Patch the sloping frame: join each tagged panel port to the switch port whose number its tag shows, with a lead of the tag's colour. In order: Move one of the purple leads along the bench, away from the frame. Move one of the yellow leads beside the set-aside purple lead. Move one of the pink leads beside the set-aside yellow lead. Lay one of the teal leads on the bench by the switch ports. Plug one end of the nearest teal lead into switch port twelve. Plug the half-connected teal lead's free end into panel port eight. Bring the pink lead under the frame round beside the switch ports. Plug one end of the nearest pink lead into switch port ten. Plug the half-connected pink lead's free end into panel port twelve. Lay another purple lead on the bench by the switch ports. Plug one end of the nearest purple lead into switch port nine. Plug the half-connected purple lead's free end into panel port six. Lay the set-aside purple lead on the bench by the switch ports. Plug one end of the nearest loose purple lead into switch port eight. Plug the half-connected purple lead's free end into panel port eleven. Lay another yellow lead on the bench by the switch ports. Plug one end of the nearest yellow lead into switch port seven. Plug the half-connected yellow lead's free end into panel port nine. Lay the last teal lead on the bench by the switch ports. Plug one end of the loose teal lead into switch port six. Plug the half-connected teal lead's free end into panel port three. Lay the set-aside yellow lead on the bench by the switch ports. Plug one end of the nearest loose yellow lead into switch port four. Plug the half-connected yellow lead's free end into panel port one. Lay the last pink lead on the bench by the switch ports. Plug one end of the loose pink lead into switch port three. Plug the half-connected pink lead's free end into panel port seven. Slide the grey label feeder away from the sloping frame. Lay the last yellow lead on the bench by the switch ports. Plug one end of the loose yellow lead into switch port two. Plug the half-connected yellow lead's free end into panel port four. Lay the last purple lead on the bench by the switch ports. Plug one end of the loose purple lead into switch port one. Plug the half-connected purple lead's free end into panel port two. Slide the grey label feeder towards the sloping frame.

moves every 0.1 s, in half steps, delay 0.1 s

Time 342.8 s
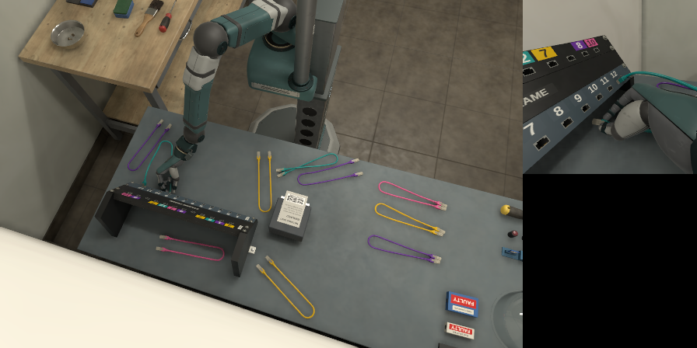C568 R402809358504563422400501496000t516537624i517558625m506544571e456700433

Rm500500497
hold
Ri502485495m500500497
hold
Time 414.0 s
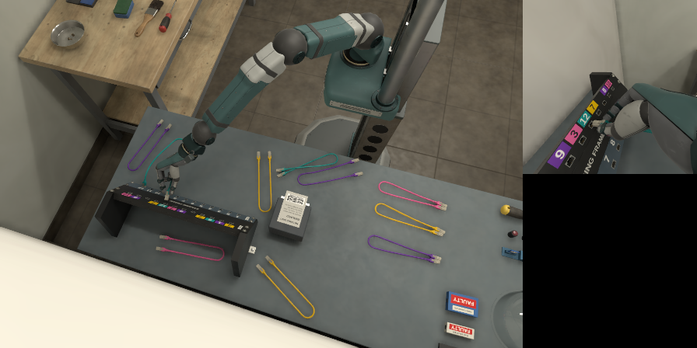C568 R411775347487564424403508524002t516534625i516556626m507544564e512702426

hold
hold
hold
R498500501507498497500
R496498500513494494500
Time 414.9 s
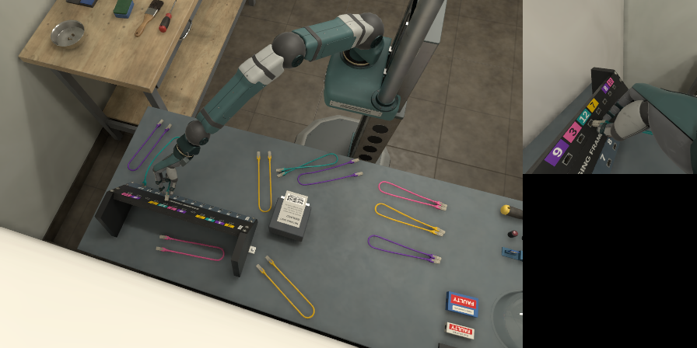C568 R410775346494573432403511520002t516533625i516556626m507545564e511704425

R497504495
hold
hold
R498504496
R498506492
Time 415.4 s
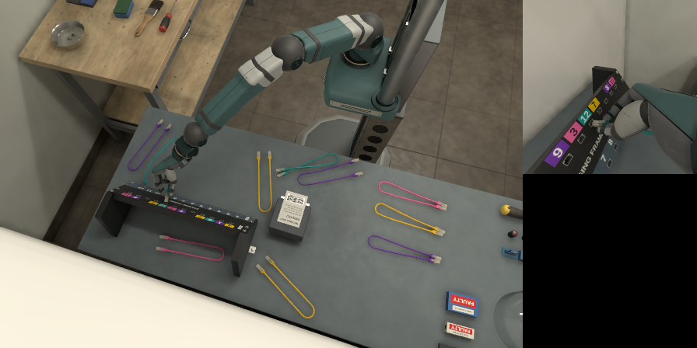C568 R410776346495574432403511519002t516533625i516556626m507545564e510707424

R498506492
hold
hold
hold
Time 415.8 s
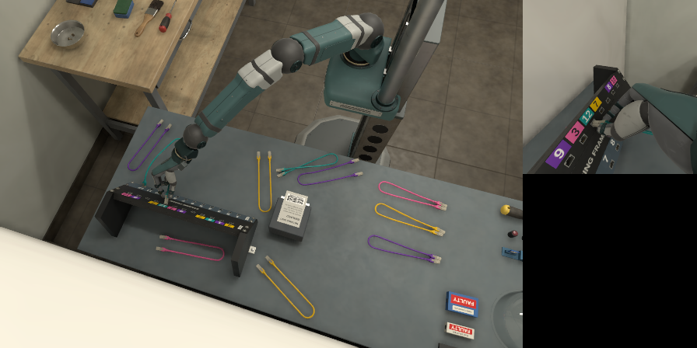C568 R409777344495573432402511519002t516533625i516556626m507545564e510709424

R499502498
hold
R499502498
Rt501512497i502489496
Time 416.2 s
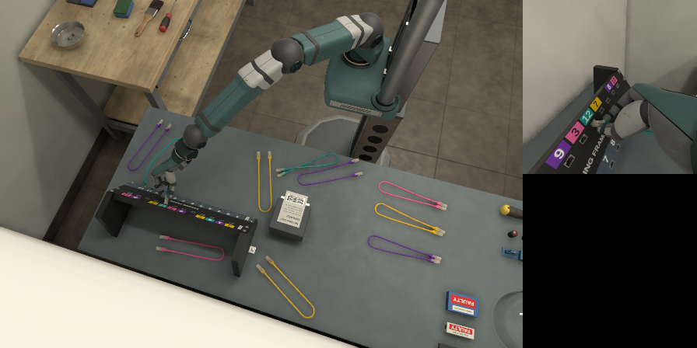C568 R409777344495573432402511519002t516533625i516556626m507545564e510709424

Rt501511497m500500499
Rt501513497i502488496
Rt502515496i502486495
R499502498t502517495i502484494
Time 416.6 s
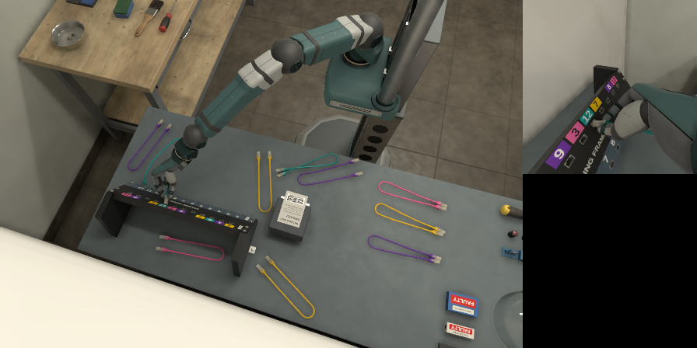C568 R409777344495573432402511519002t516534625i516556626m507545563e510709423

R498502496t503518494i503482493
Ri503481493
hold
R498502496500500500500
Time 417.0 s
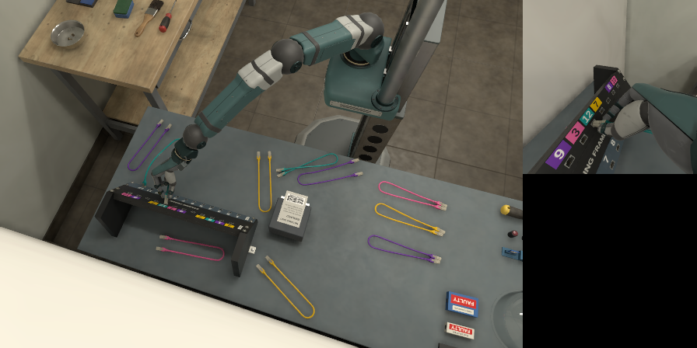C568 R409777344495573432402511519001t515534625i517556626m507545563e510709423

hold
hold
hold
R498504496
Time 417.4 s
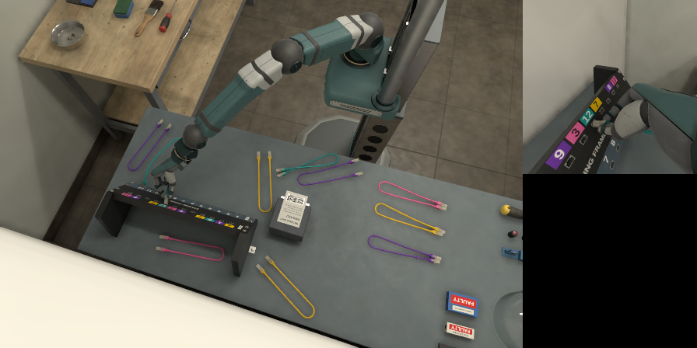C568 R409777344495573432402511519001t515534625i516556626m507544563e510709423

hold
hold
R497504495
hold
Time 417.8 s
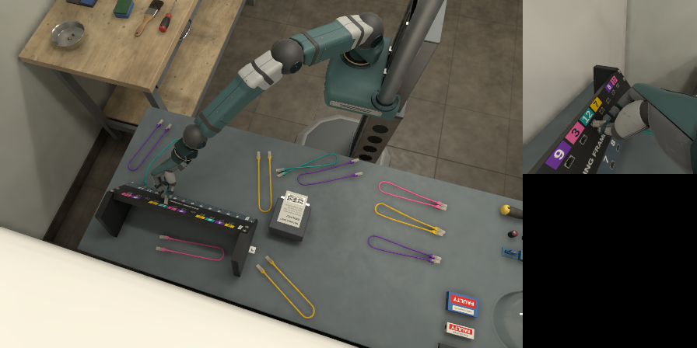C568 R409777344495573432402511519001t515534625i516556626m507544563e510710423

hold
R499504498
hold
hold
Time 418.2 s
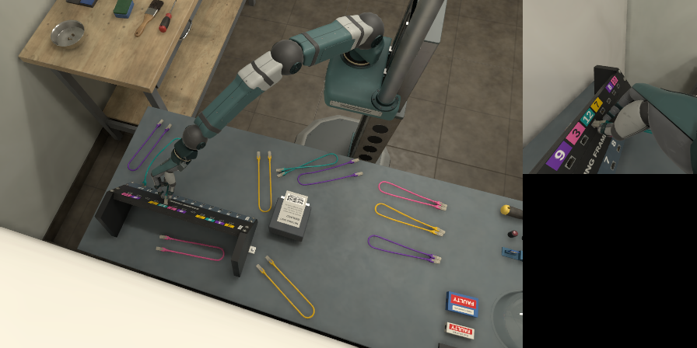C568 R409777344495573432402511519001t515534625i516556626m507544563e510710423

hold
R496502495508498494500
R492500493515494489500
R492500493519492489500
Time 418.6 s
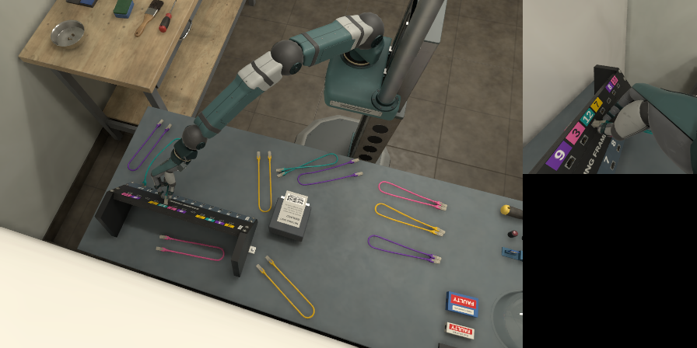C568 R409777344495574432402511519001t515534625i516556626m507544563e509711423

R492500493518490491500
R495500494514490493500e486614489
R498502496509494496500e490600494
hold
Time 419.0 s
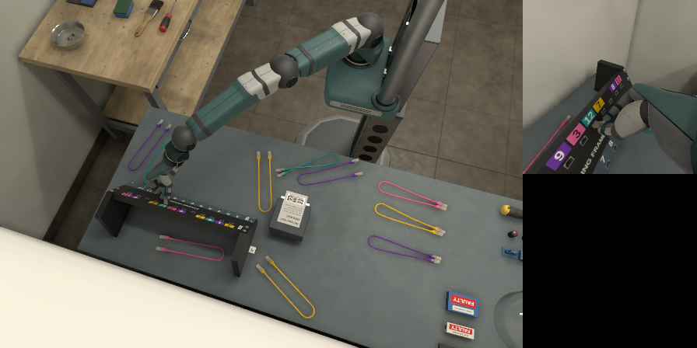C568 R408776343505582443402516514002t515533625i516555626m507544563e507727421

R502502499502498499500
hold
hold
hold
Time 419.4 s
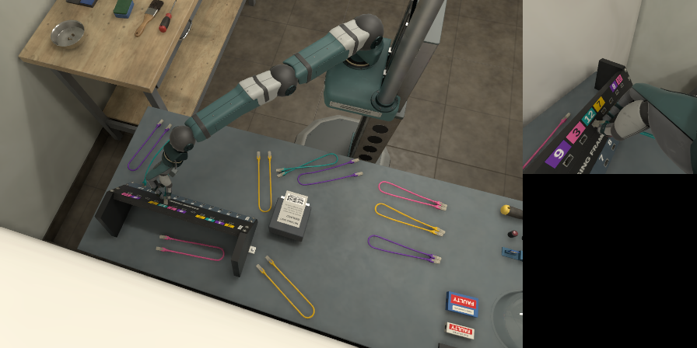C568 R408777343507583445402517513002t516533625i516555626m507544563e506734421

hold
Rt502513496i502489496e503492501
Rt500503499i500497499
Rt500498500i500502500
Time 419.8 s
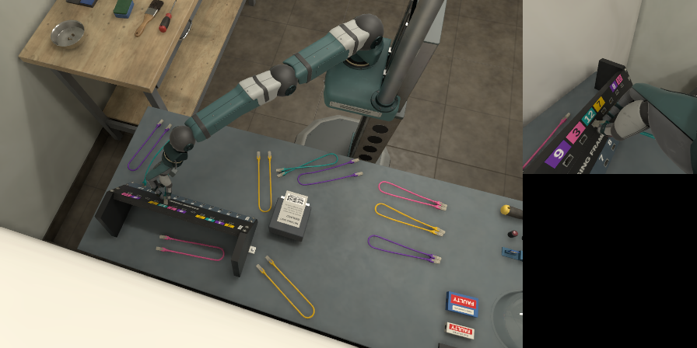C568 R408777343507583445402517513002t516533625i516555626m507544563e506733421

R500504500t500496500i500503500
Rt500494500i499508500m500500501
Rt500494499i499509499m500500504
Rt500499499i499506499m500499504
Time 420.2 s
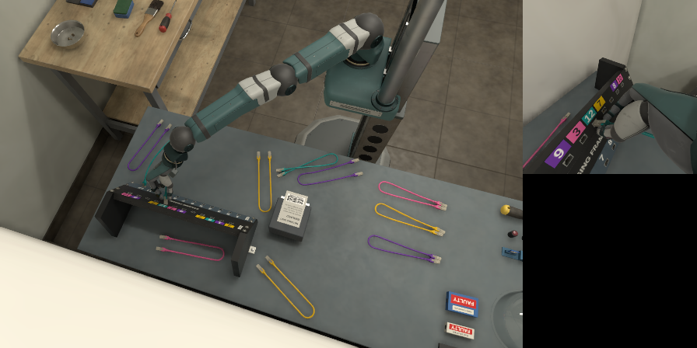C568 R408777343507583445402517513007t515530625i516559626m507545563e506733421

Rt500502499i500502499m500499508
Rm500500505
Ri500499500m500501504
R498500501498502501500t500501500m500500502e504470503
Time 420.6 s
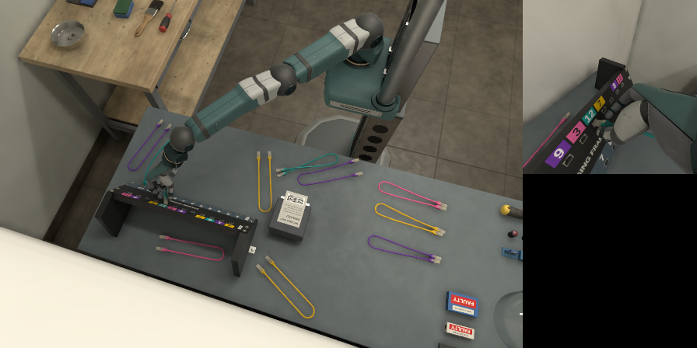C568 R408777343507583445402517513010t515529624i515565625m507543570e506733421

R501500502492504506500m499500502e506410508
R505500506485506511500m499500502
R511502510482510513500m500500502
R508500512476512514500m500500502
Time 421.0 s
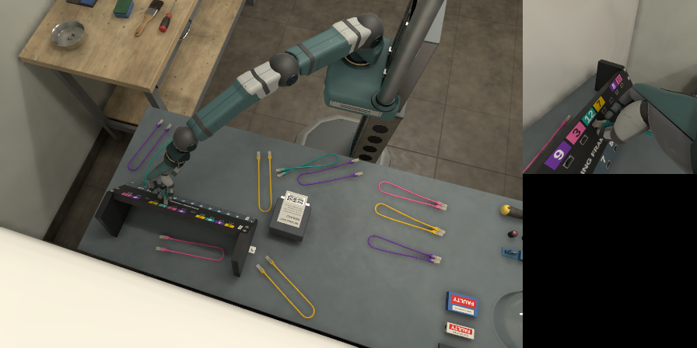C568 R408778343503580440402514515010t515529624i515564625m506544572e508719422

R510506513472514515500
R511506515470512516500
R510506513472510515500
R508506512478508510500
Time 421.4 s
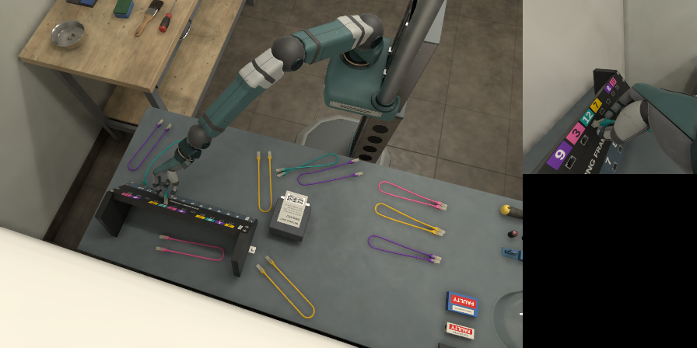C568 R409777344489567426403507521009t515529624i515564625m506544575e511706424

R505506506486506507500
hold
hold
hold
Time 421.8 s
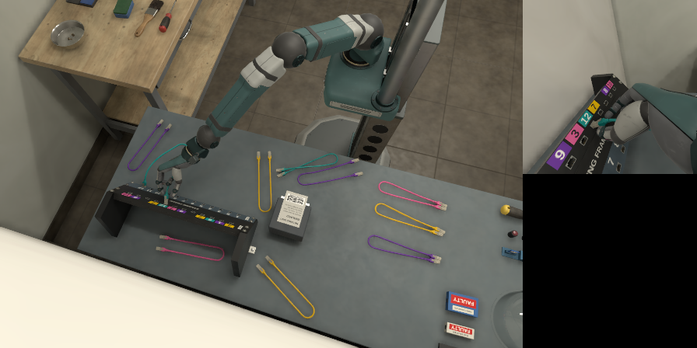C568 R410777345482557420403504525009t515529624i515564625m506544575e511704425

Rt500504500i500496500
hold
Rt499504500i500496500
Rt500504500i501495500
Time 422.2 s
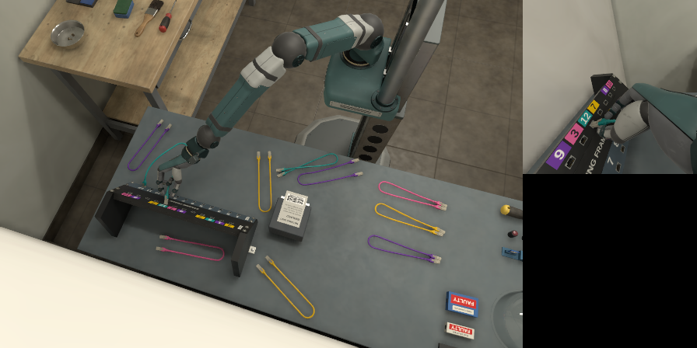C568 R410777346482557420403504525006t515532624i515562625m506544574e511704425

Rt500504500i500501500
Rt500504500i500501500
Rt500500499i500498500
Rt500503499i501493499m500500499
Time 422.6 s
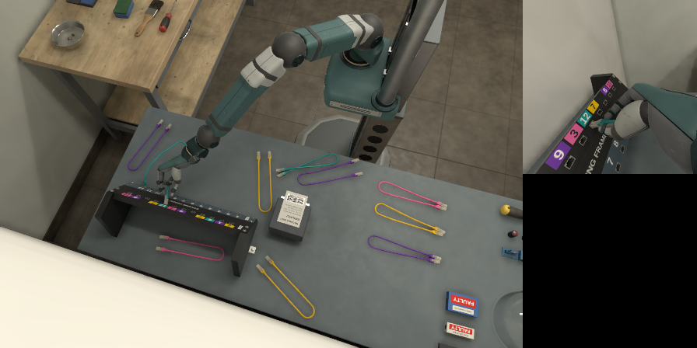C568 R410777346482557420403504525002t515536624i516561626m506544574e511704425

Rt501507497i502489497m500500497
Rt501510497i502487496
Rm500500497
Rm500500497
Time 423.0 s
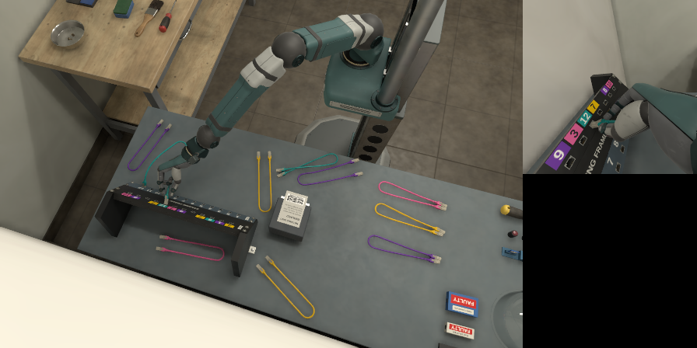C568 R410777346482557420403504525000t515536624i516559626m506544572e511704425

Rm500500497
R505496496m500500497
R506494493500500500500m500500497
R506494489
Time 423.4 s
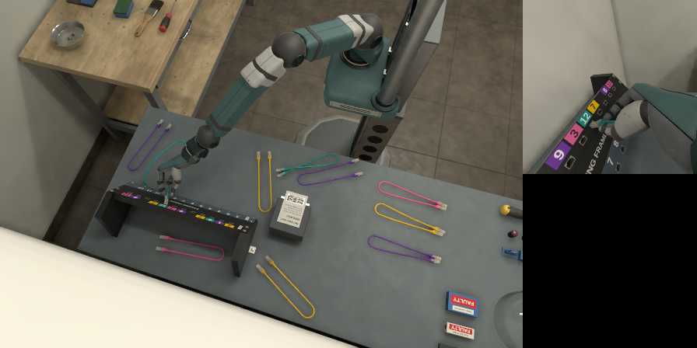C568 R410777346482557420403504525000t515536624i516558626m506544569e511704425

R504494489500500500500m500500497
R502498490
R500502491500500500500m500500497
R499504489
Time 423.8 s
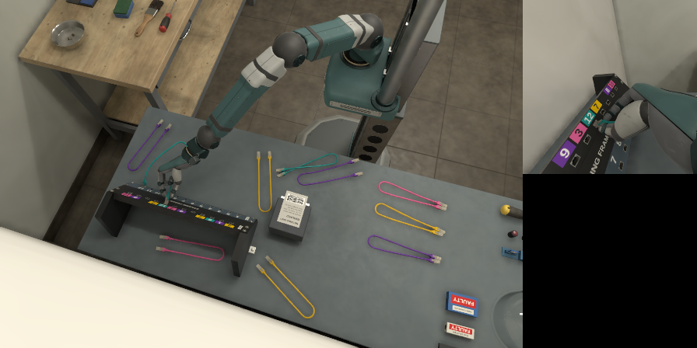C568 R411776344483557420403504524000t515536624i516558625m506544566e512704424

R499504489
R499504487m500501498
R499504489500500500500
hold
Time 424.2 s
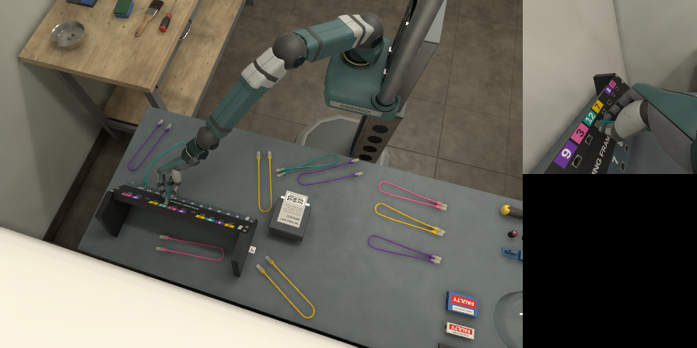C568 R411776343483557420403504524000t515536624i516558625m506544564e512705424

hold
hold
R501504493t501511497i502488496
R500502491t501512496i502487495
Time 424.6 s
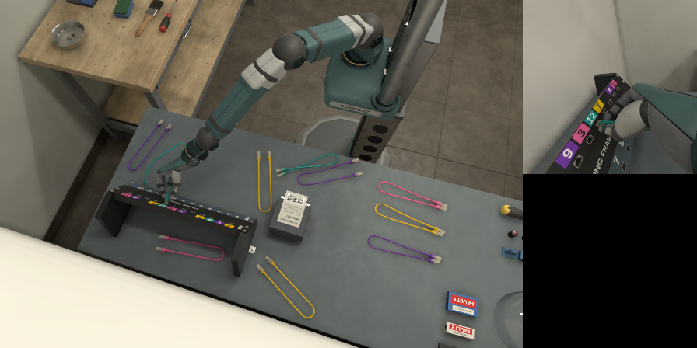C568 R411776343483557420403505524001t515536624i516558625m506545563e512705424

R500500491
R500500491500500500500
Rt502512496
hold
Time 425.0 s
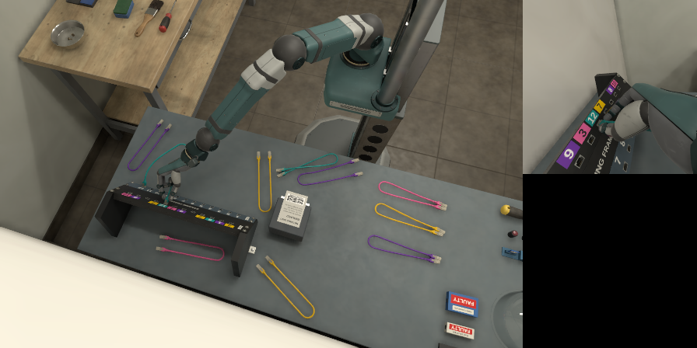C568 R411776342483557420403505524000t514536624i516558625m506545562e511706423

hold
R503504496
R502506499
R502506499
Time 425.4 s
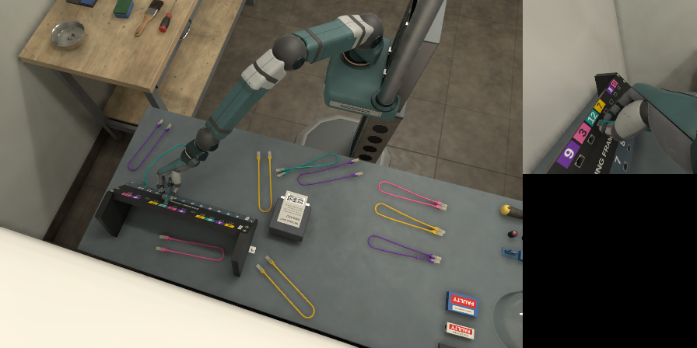C568 R411777342483557420403505524000t515537624i516558625m506545562e512706423

R502508499
R502508499
R503508501
hold
R502508499
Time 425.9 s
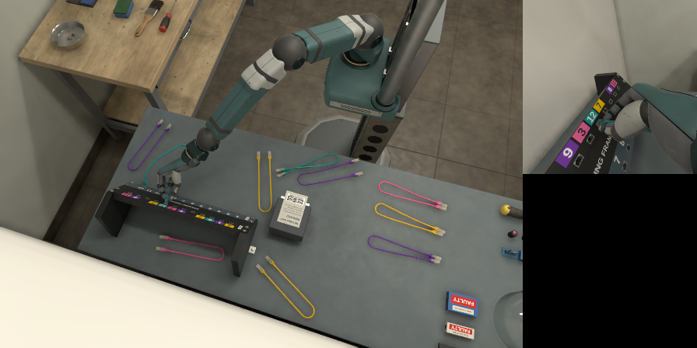C568 R411777343483557420403504524000t516537624i516558625m506545562e511706424

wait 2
R499506498t501514495i503485494
R498504496
R498502496i503485494
R497502495
hold
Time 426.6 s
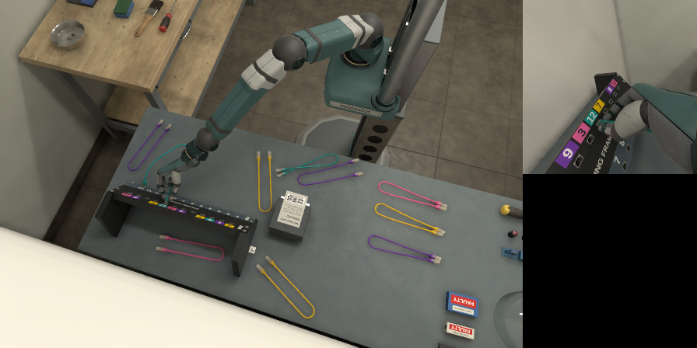C568 R411777342483557420403505524000t516536624i517557625m506545562e511706424

hold
hold
R497502495
R499502494
hold
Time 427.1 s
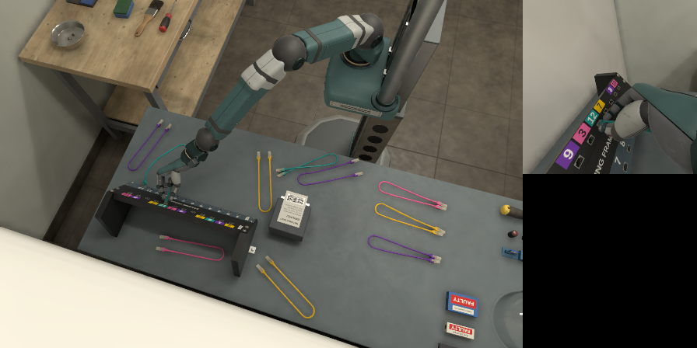C568 R410777342483557420403505524000t515536624i517557625m506545562e511706423

R499504494t501513496i501487495m500500501
Rt501514496i501486495
Rt501515495i502485494
R497504495
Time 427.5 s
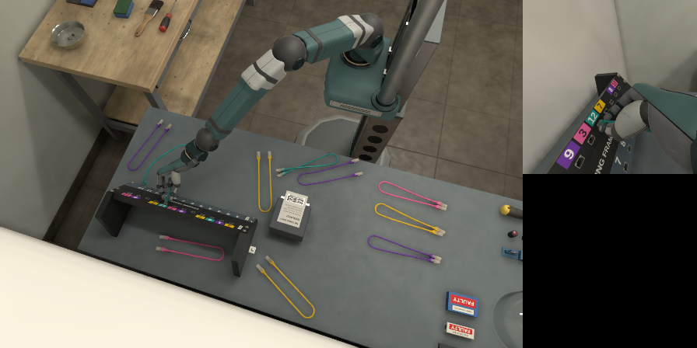C568 R410777342483557420403505523000t515537624i516558625m507545562e511706423

hold
hold
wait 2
R500502500
R502500504
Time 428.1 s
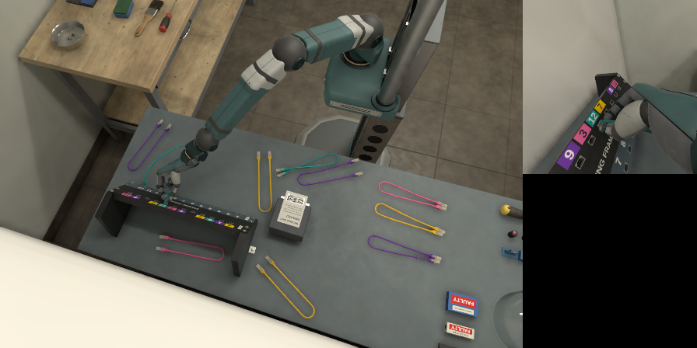C568 R410776342483557420403505523000t515537624i516558625m507545563e511706423

R502500504
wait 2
Rt501511496i502486495
Rt501502499i501495498m500500503
Rt501493500i500505500m500497507
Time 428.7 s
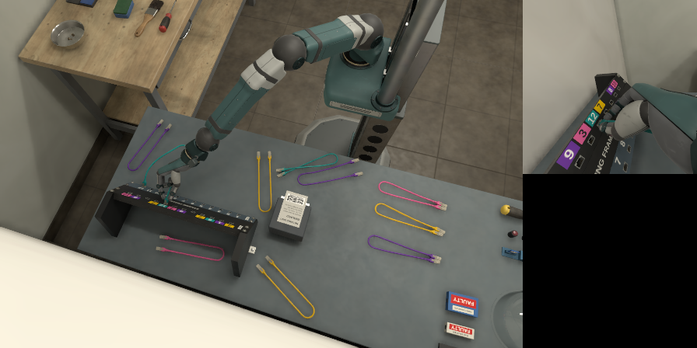C568 R411776342483557420403505524000t515538624i516559625m507545563e512705424

Rt500489501i499508500m500499506
Rt499489501i499508500m500499506
Rt499493500m500500505
Rt500498500i500502500m499500505
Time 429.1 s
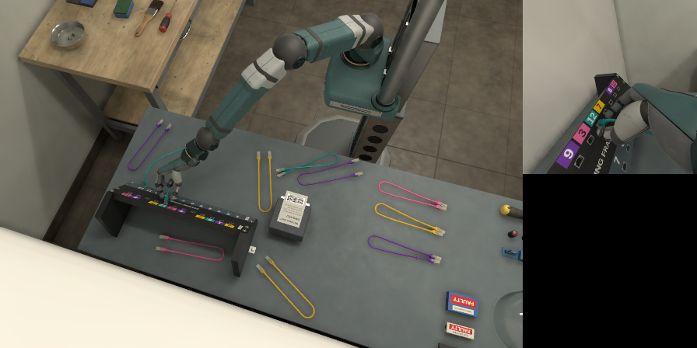C568 R411776343483557420403505524011t515529624i515565625m507543568e512705424

Rm499501506
R501494497i500499500m499501507
R504482498m500501507
R506466499m500501507
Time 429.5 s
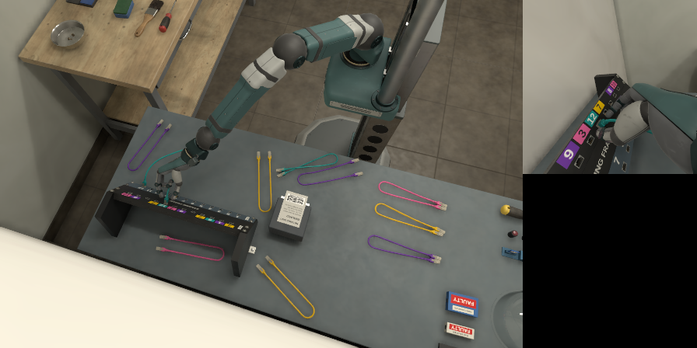C568 R411775343483557420403505524014t515527624i515567625m506543574e512705424

R512454501
R515454504m500500502
R513460505m500500499
R511472504m500499498
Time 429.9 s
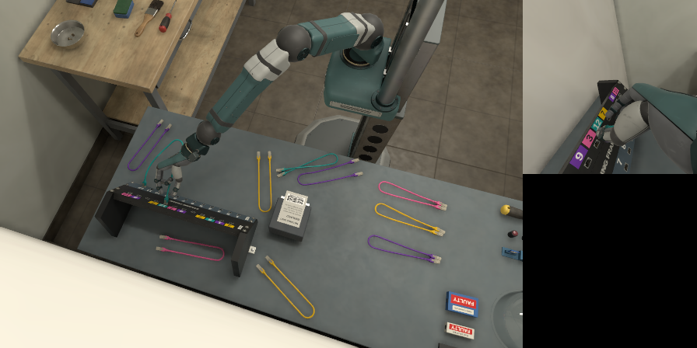C568 R413767343483557420403505523014t515527624i515567625m506544580e514698425

Rm500499498
R502496499m500499498
R500500500500500500500m500499498
Rm500500498
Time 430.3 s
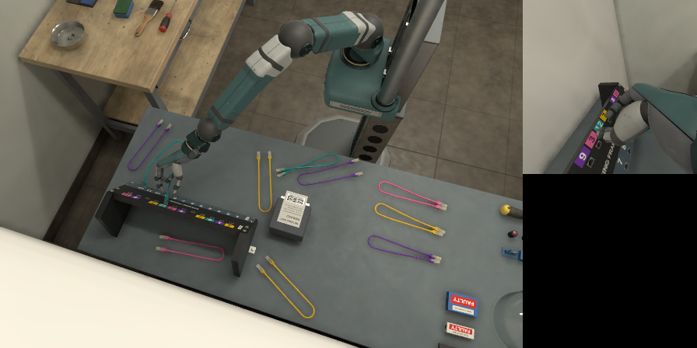C568 R414764344484557420403505523013t515527624i515566625m506543577e516695426

hold
Rm500500499
R500492504m500500499
R501476513
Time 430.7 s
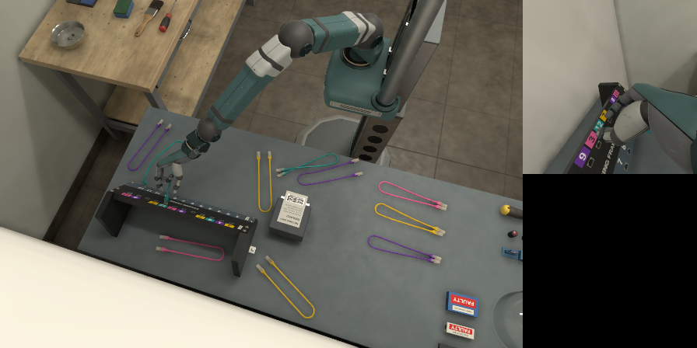C568 R414764344484557420403505523013t515527624i515566625m506543576e516695426

R505460529501502502500t500505500i500496500m500501499
R508452545503502501500
R509462571509504500500t500505500i500495500
R507480599518502500500t500504500i500496500
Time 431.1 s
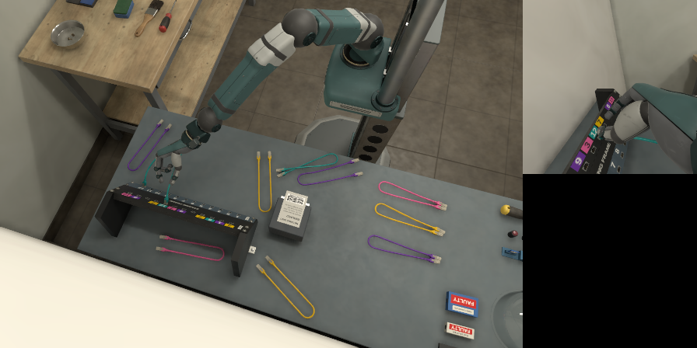C568 R415756351482558421403504525008t515531624i515563625m506544575e518689430

R505492624523502502500t500503499i500496499m500500499
R507494636525504501500t500502500i500498500m500499500
R508494640525504501500t500505499i501495499m500500499
R507496641526504499500t500498500i500501500m500500501
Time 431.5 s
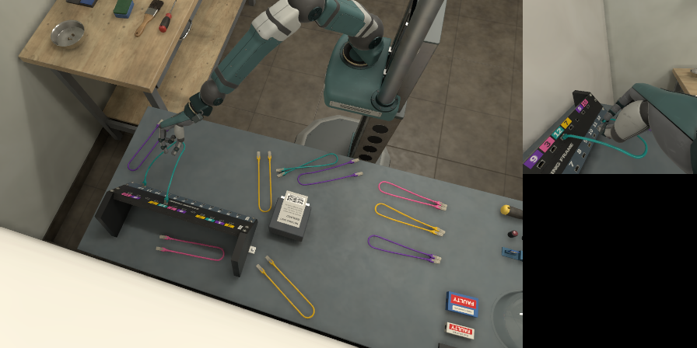C568 R416755373479568430404499527003t515534624i516559625m506544574e523677440

R506496643528504498500t500505499i501495499m500500499
R506496643527504496500t500498501i500502501m500500501
R505496641525504497500
R504496644524506495500i499503501
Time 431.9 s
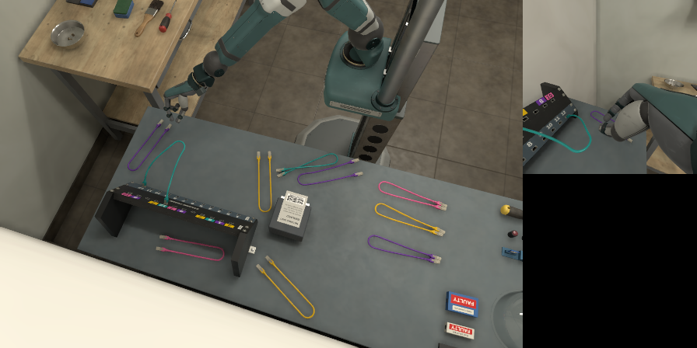C568 R418754406478581446405493530000t515536624i516557625m506543574e528669451

R504496644523506493500t500499500
R504496644523506493500
R504498644523506492500m500500499
R505496646523506492500
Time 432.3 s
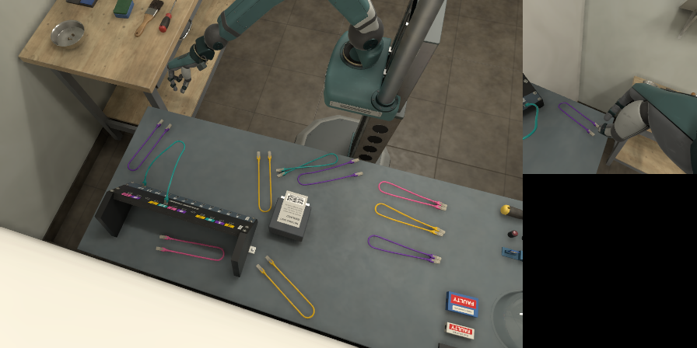C568 R418754436479589461406492533002t515534624i516559626m506544575e531665461

R505496646522504490500
R505496646521504488500
R503496647521504488500
R503498647519504489500
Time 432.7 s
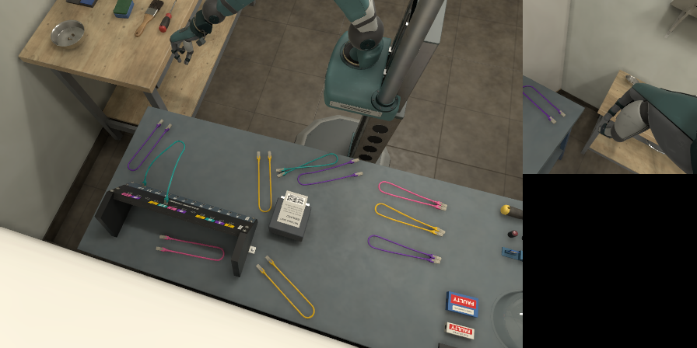C568 R420753465485596476406494535002t515534624i516559626m506544574e533663469

R505498646518504487500
R505498646516504486500
R505498646516504486500
R505498646516502486500
